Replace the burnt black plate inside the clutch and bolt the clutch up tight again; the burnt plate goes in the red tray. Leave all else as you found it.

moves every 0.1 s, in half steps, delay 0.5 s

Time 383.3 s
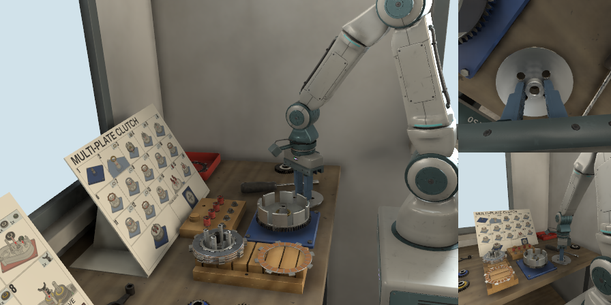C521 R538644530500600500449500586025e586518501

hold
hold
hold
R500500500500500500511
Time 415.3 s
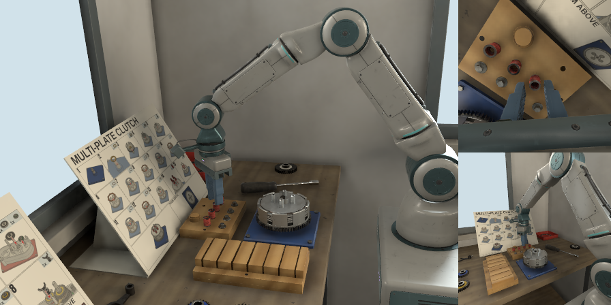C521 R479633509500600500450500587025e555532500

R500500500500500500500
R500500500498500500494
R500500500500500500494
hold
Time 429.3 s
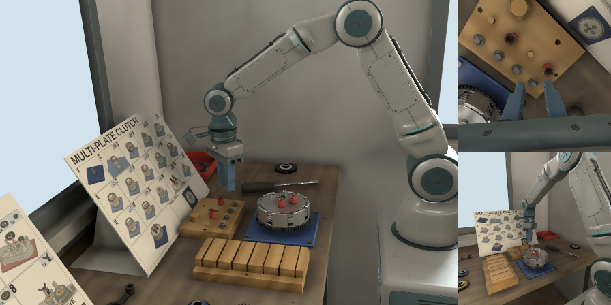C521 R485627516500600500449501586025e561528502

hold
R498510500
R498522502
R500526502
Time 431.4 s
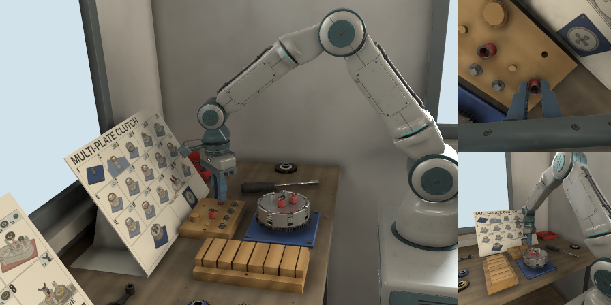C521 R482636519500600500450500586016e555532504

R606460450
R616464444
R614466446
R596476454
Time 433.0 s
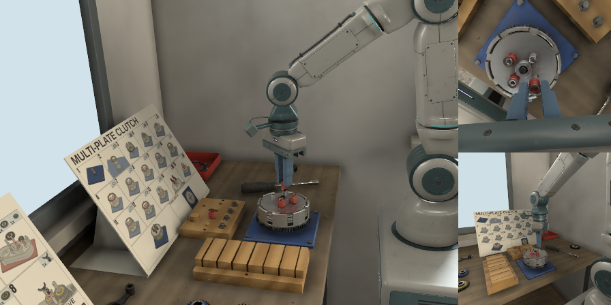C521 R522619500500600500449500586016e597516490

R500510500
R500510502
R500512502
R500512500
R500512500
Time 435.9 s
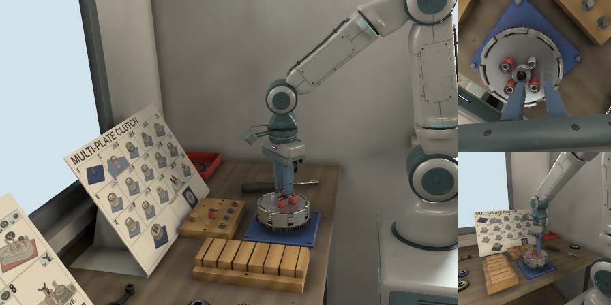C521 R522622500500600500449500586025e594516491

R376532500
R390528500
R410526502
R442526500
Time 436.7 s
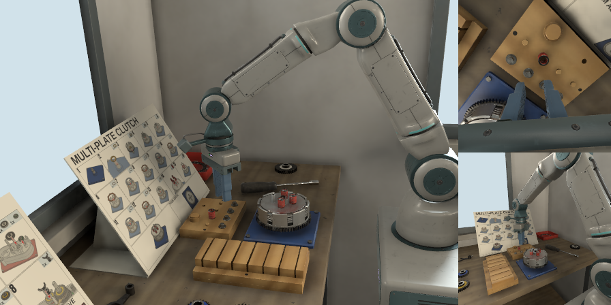C521 R482627500501600500449500586025e562527497

hold
R500512502
R500522502
R500524500
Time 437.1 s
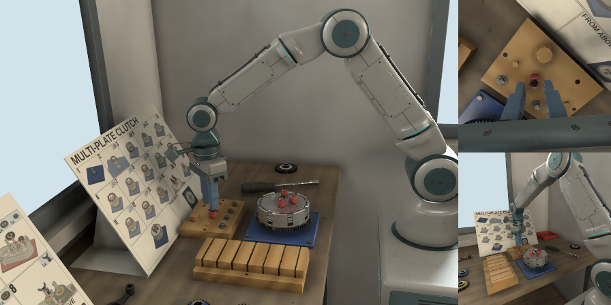C521 R477631500500600500450500586025e554532498

R502518500
R502510500
hold
hold
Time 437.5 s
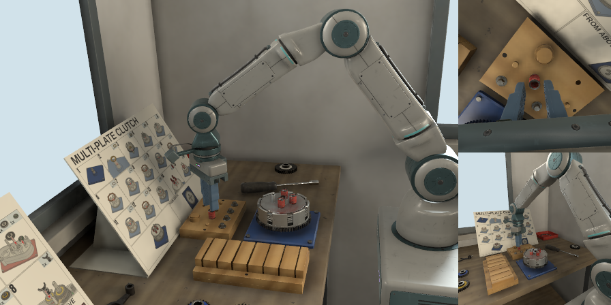C521 R477633501500600500449500586025e554532498

R500500500500500500487
hold
R500500500500500500494
hold
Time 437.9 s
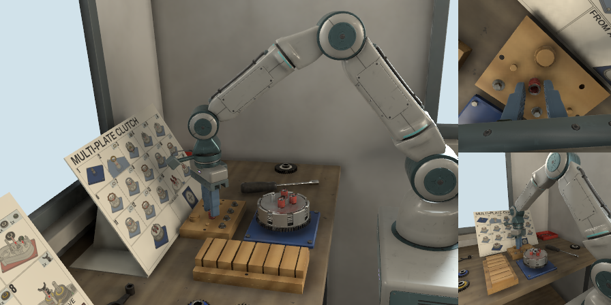C521 R477636501500600500450500586025e552533498

R500500500500500500494
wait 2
R500480500
R504458500
R520444498
R540444494
R574450490
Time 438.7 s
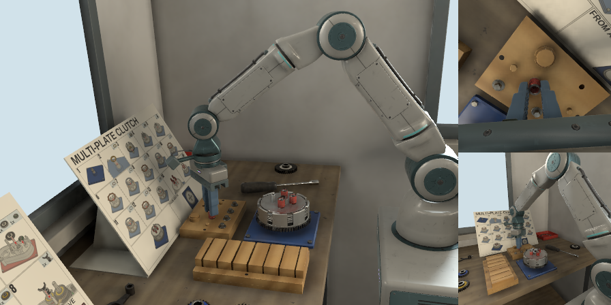C521 R477636501500600500450500586016e552533498

R602458486
R614464486
R610468486
R594476488
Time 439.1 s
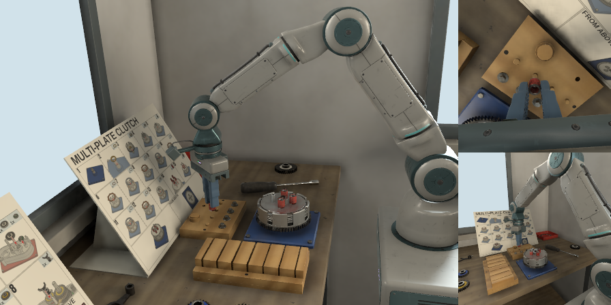C521 R480627500500600500450500586016e560528497

R574488490
R544506494
R520518498
R506516500
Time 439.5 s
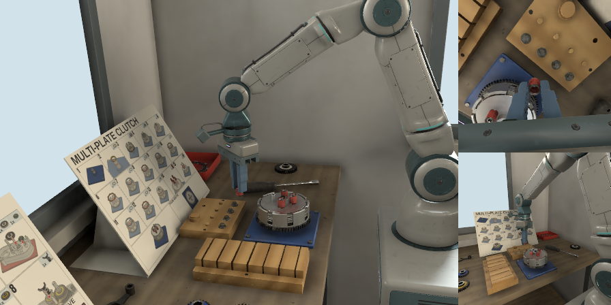C521 R498619498499600500449499586016e576521494

hold
hold
hold
hold
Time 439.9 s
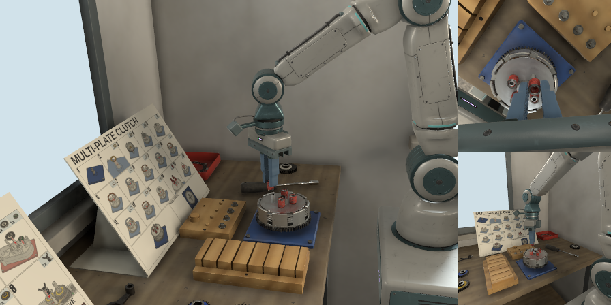C521 R514617496499600500449500586016e591517491

hold
R498502500
R498506500
R500510500
R502512500
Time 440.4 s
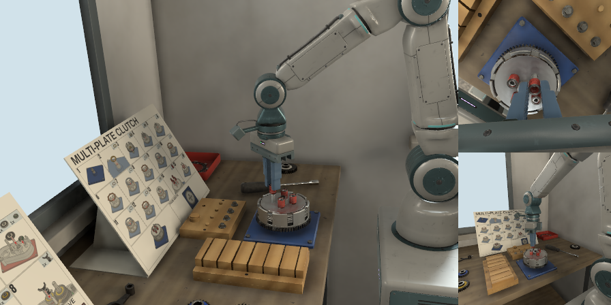C521 R515619496500600500449500586016e591517491

R500512500
R500512500
R500510500
R500510500
R500510500
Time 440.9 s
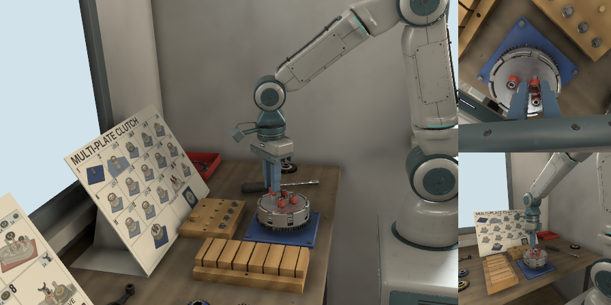C521 R515620496500600500449500586016e590517491

R500510500
R500510500
hold
R500500500
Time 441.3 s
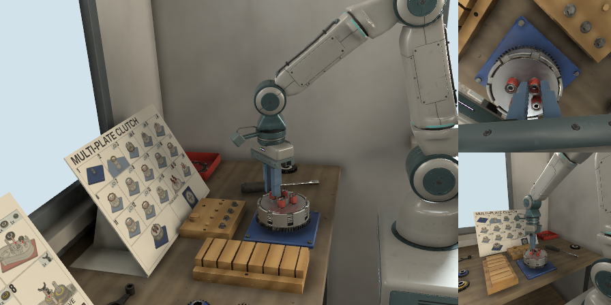C521 R515623496500600500450500586016e589517492

hold
hold
hold
hold
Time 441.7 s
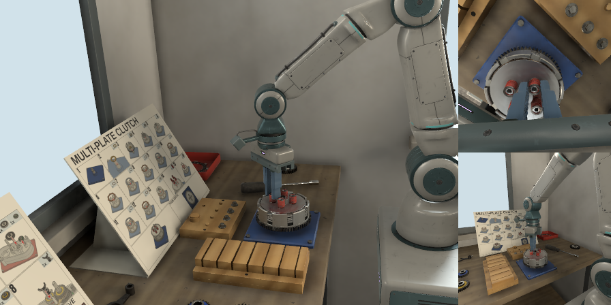C521 R515625496500600500449500586016e587517492

hold
R500500500500500500510
R500500500500500500509
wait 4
R498480502500504500500
R494464504500510500493
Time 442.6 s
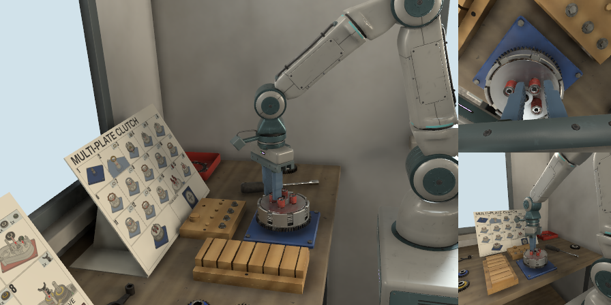C521 R515625496500600500449500586025e587517492

R478474510500522500500
R458496518500532500500
R430524530500540500500
R412544538500546500500
R408552540500546500500
R422548534500542500500
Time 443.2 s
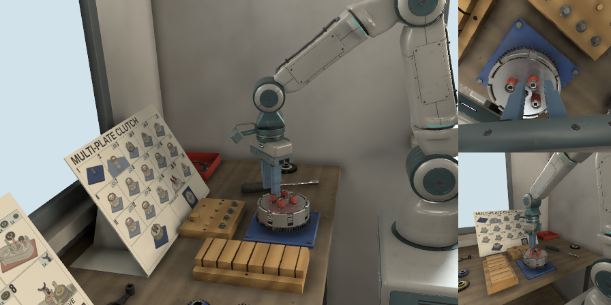C521 R514620497500600500454500589018e589517492

R450538522502530502500
R476532510502520502500
R494518502
hold
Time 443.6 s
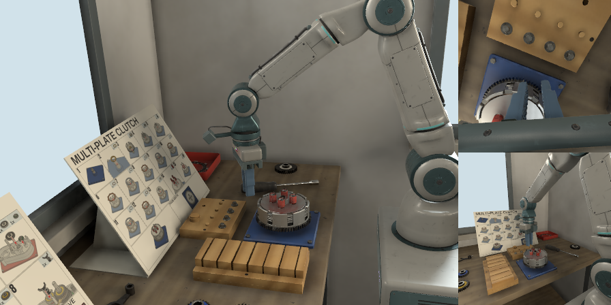C521 R498626503500600500484500599018e575521495

hold
hold
R500510500
R500518500
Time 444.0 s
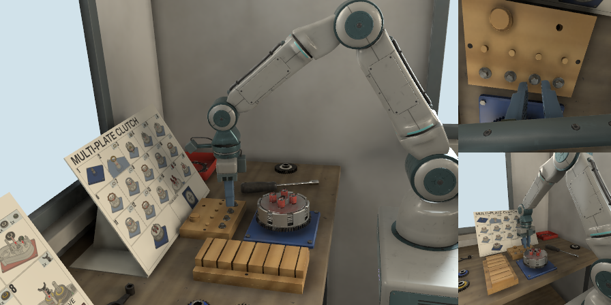C521 R489634507500600500505500600018e561527498

R500522500
R500518500
R500510500
hold
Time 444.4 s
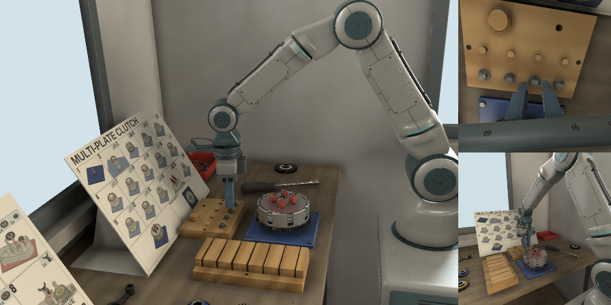C521 R488634507500600500504500600018e561527498

hold
R500500500500500500482
hold
R500500500
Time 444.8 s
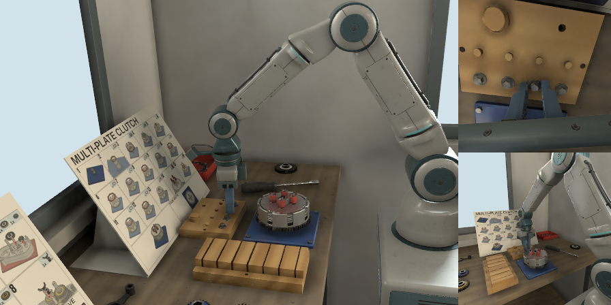C521 R488639507500600500504500600018e559529498

hold
hold
hold
R500492500
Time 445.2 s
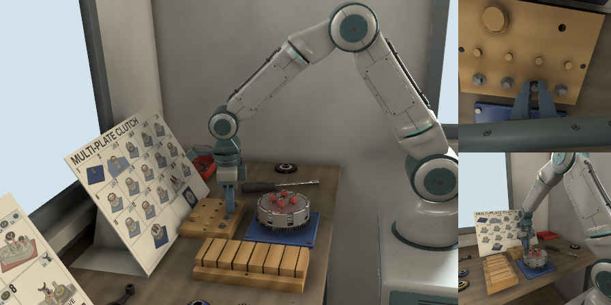C521 R488639507500600500504500600009e559529498

R500482500
R500478500
R500478500
R500478500
R500478500500498500500
R500472500500484500500
R504466500498464500500
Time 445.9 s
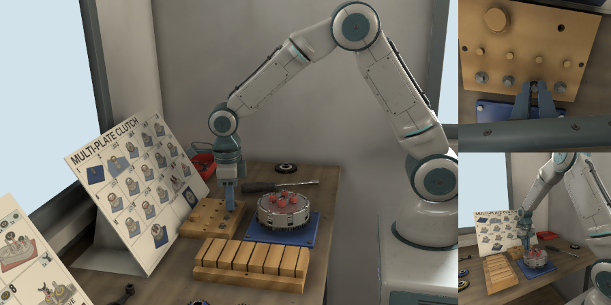C521 R488636507500600500504500600009e560528498

R516458496498434500500
R528454490500406500500
R544460482500394500500
R556470476500394498500
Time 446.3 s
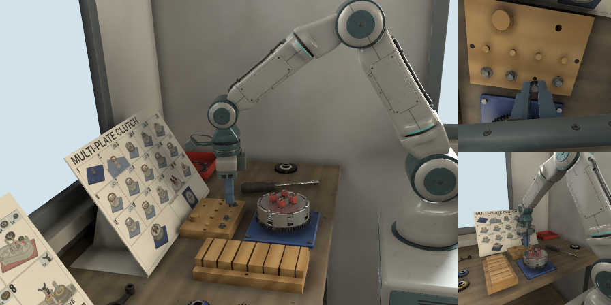C521 R488632507500600500502500600009e562527497

R564474474500392498500
R566476474498392500500
R568476476498392500500
R568478474500392500500
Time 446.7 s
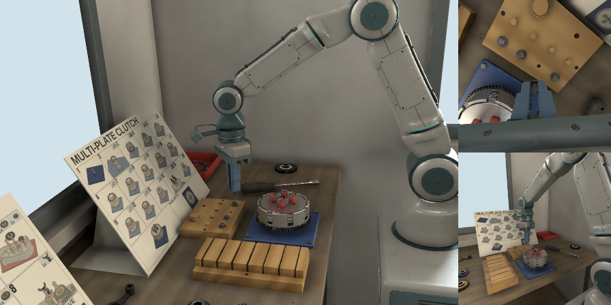C521 R493622506499600500449500586009e569524498

R568478474500392500500
R566478474500392498500
R556490478500392498500
R544506482498396498500
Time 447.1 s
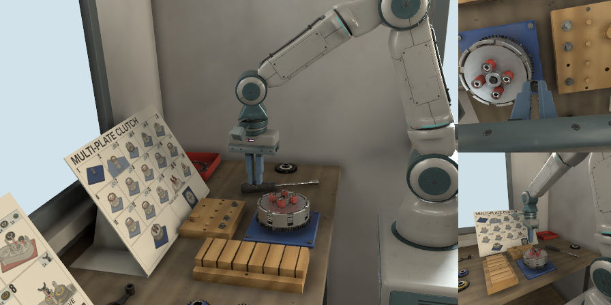C521 R507617500500600500403500524009e583519496

R528518490498416500500
R514524496500440500500
R504516498500466500500
R500506500
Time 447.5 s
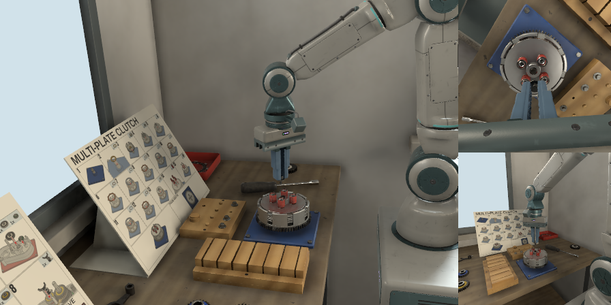C521 R521613495500600501416500446009e598516489

hold
hold
R498500500
hold
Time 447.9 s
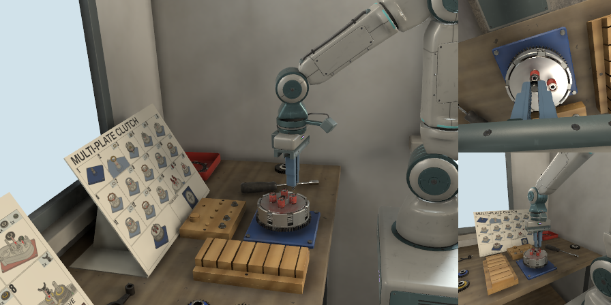C521 R527617493500600500457500410009e603515487

R498502500
R500506500
R500510500
R500510500
R500510500
R500510500
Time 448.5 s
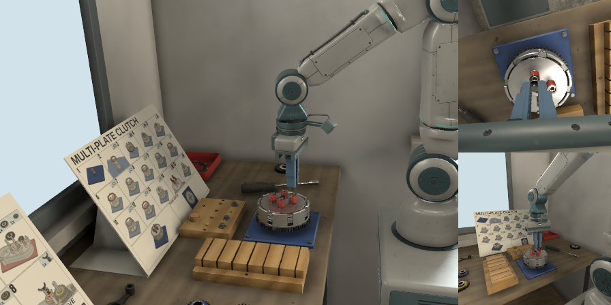C521 R526617493500600500459500409009e603515487

R500510500
R500510500
R500510500
R500506500
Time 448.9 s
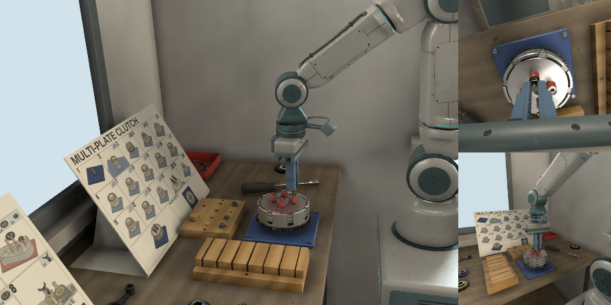C521 R526619493500600500459500409009e602516488

R500500500
hold
hold
hold
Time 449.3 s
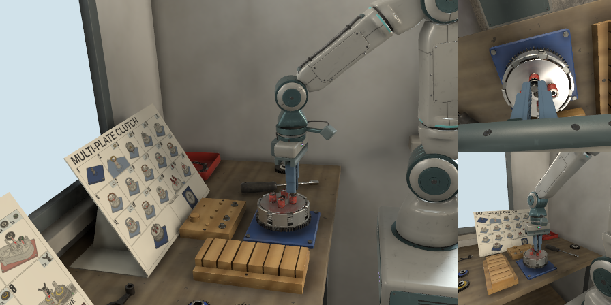C521 R526621493500600500459500409009e600516488

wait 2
R500500500500546500500
R500500500500594500500
R500500500500612500500
R500500500500614500500
R498500500500614500500
R498500500500614500500
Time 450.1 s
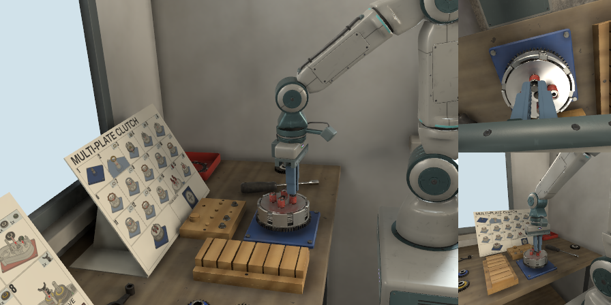C521 R526621493500600500459500409009e600516488

R498500500500614500500
R498500500502614500500
R498500500502614500500
R498500500500614500500
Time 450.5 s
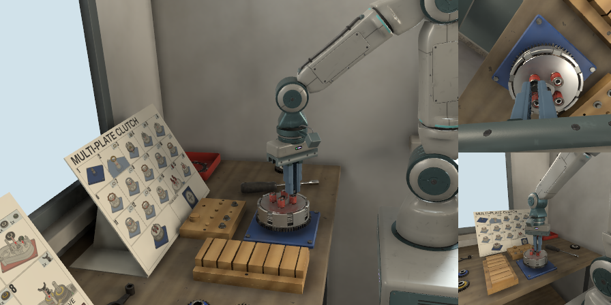C521 R526621493500600500407500462009e600516488

R498500500500614500500
R498500500500614500500
R498500500500614500500
R498500500500616500500
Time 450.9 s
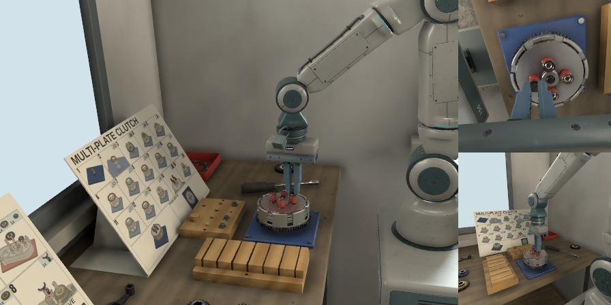C521 R526621493500600500410500545009e600516488

R498500500500616500500
R498500500502614500500
R498500500502614500500
R498500502500614500500
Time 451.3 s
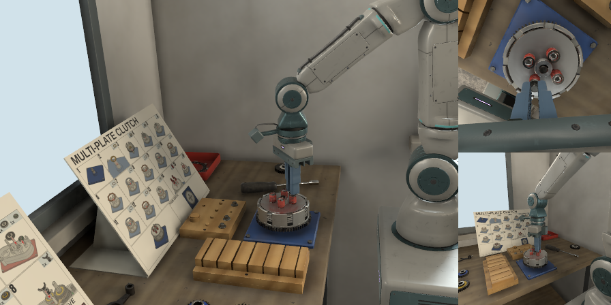C521 R526621493500600500474500597009e600516488

R498500502500614502500
R498500502502614500500
R498500502502614500500
R500500502500614500500
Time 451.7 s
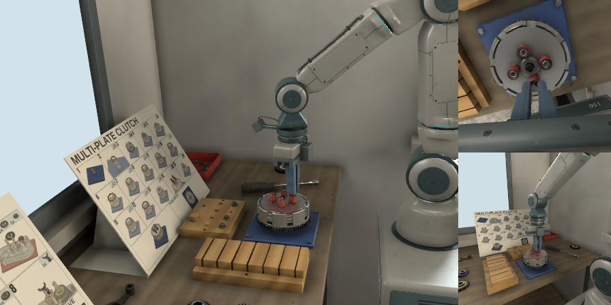C521 R526621493500600500556500583009e600516488

R500500502500614502500
R500500500502614500500
R498500500502614500500
R500500500500606500500
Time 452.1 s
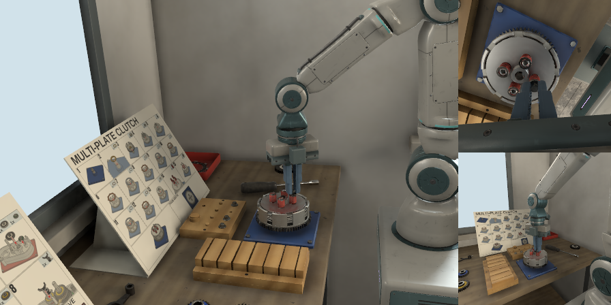C521 R526621493500600500599500512009e600516488

R500500500500568500500
hold
R500500500500504500500
hold
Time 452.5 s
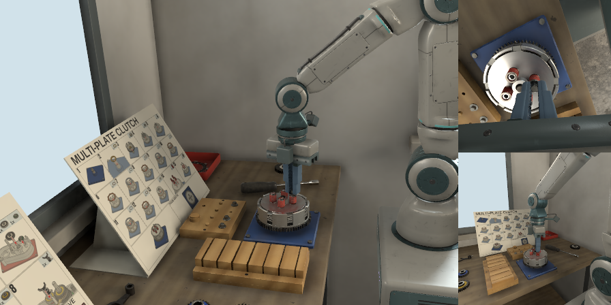C521 R526621493500600500575500433009e600516488

hold
R500500500500500500510
R500500500500500500509
hold
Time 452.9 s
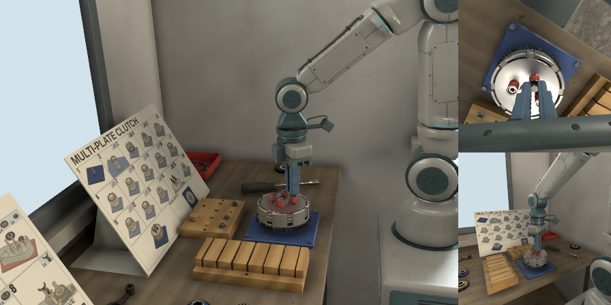C521 R526621493500600500532500405009e600516488

hold
R500500500500474500500
R500500500500428500500
R500500502500394500500
R500500502500384500500
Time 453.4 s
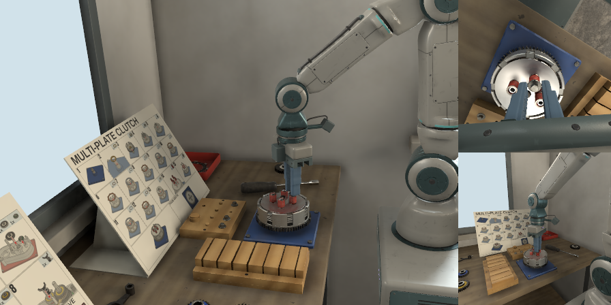C521 R526621493500600500532500405018e600516488

R500500500500384500500
R500500500500384500500
R500500500498382500500
R500500500498382500500
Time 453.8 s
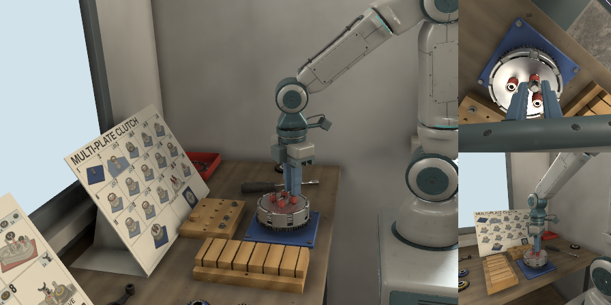C521 R526621493500600500554500416018e600516488

R500500500500384500500
R500500500500384500500
R500500500500382500500
R500500500500382500500
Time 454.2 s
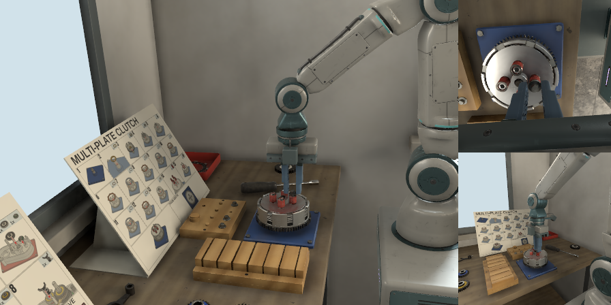C521 R526621493500600500599500487018e600516488

R500500500500384500500
R500500500500384500500
R500500500498384500500
R500500500498382500500
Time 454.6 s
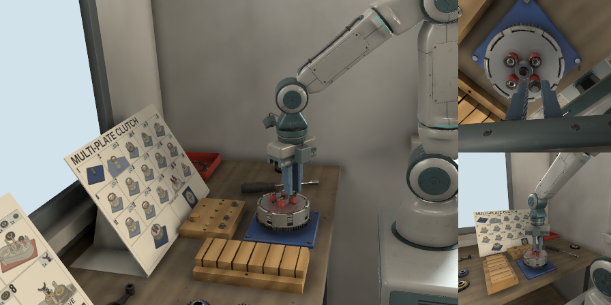C521 R526622493500600500574500567018e600516488

R500500500500382500500
R500500500500384500500
R500500502500384500500
R500500502500382500500
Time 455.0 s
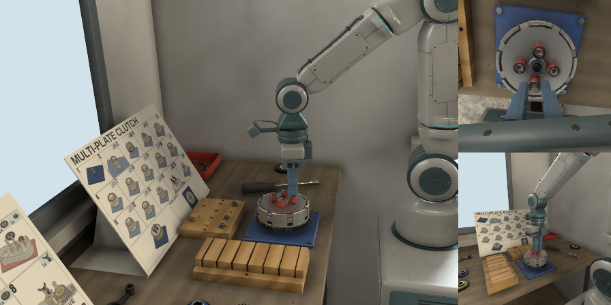C521 R526622493500600500496500600018e600516488

R500500500500382500500
R500500500500384500500
R500500500498384500500
R500500500498384500500
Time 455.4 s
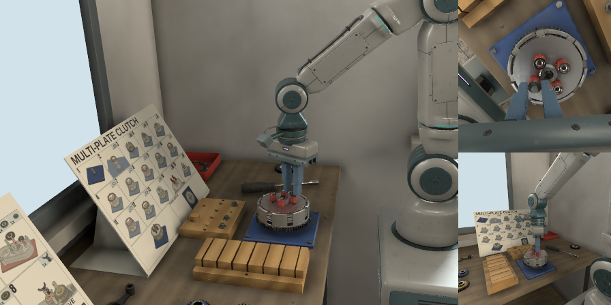C521 R526622493500600500421500561018e600516488

R500500500500408500500
R500500500500454500500
R500500500500488500482
hold
